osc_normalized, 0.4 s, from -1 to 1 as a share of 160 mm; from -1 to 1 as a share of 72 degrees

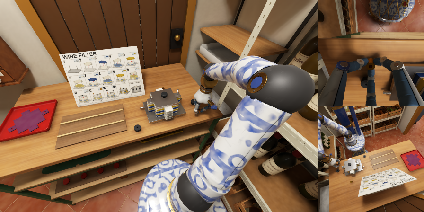R 415 -220 30, -1 0 -100, 46 89 0, 15, tips 0 -16 145, 13 7 145, -13 8 145. Base. Camera 16 129 592, 65 -18 -74, -27 -96 0

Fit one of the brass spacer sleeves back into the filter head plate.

[0.025, 0.029, 0.506, 0.000, 0.000, 0.000, 1.00, 0.000, 0.000, 0.000, 0.000, 0.000, 0.000, 0.000, 0.000, 0.000, 0.000, 0.000, 0.000]
